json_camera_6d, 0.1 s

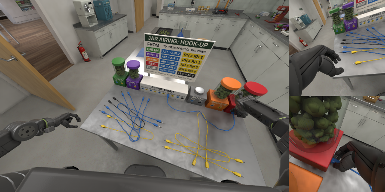R 645 111 697, -4 26 96, 91 40 -7, 11, tips 7 28 104, 18 51 105, 4 52 105, -8 36 47, -18 35 42. L -379 154 541, 37 59 72, 2 77 -64, 21, tips 13 -22 105, 20 -56 106, 5 -56 105, -8 -34 56, -18 -33 50. Base. Head 4 50. Camera 654, 0 -64 -77
{"right": {"position": [0.645, 0.111, 0.697], "rotation": [0.406, -0.878, 0.254, 0.913, 0.402, -0.068], "gripper": 0.011, "thumb": [0.007, 0.028, 0.104], "index": [0.018, 0.051, 0.105], "middle": [0.004, 0.052, 0.105], "ring": [-0.008, 0.036, 0.047], "little": [-0.018, 0.035, 0.042]}, "left": {"position": [-0.379, 0.154, 0.541], "rotation": [0.927, -0.254, -0.276, 0.021, 0.770, -0.637], "gripper": 0.021, "thumb": [0.013, -0.022, 0.105], "index": [0.020, -0.056, 0.106], "middle": [0.005, -0.056, 0.105], "ring": [-0.008, -0.034, 0.056], "little": [-0.018, -0.033, 0.050]}, "base": [0.000, 0.000, 0.000], "head": [0.068, 0.873]}

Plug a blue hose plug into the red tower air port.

{"right": {"position": [0.645, 0.107, 0.686], "rotation": [0.402, -0.880, 0.253, 0.915, 0.399, -0.065], "gripper": 0.013, "thumb": [0.008, 0.027, 0.104], "index": [0.018, 0.053, 0.105], "middle": [0.004, 0.054, 0.105], "ring": [-0.009, 0.036, 0.046], "little": [-0.018, 0.034, 0.043]}, "left": {"position": [-0.379, 0.153, 0.542], "rotation": [0.927, -0.254, -0.276, 0.021, 0.770, -0.638], "gripper": 0.021, "thumb": [0.013, -0.022, 0.105], "index": [0.020, -0.056, 0.106], "middle": [0.005, -0.056, 0.105], "ring": [-0.009, -0.034, 0.056], "little": [-0.018, -0.033, 0.050]}, "base": [0.000, 0.000, 0.000], "head": [0.068, 0.873]}
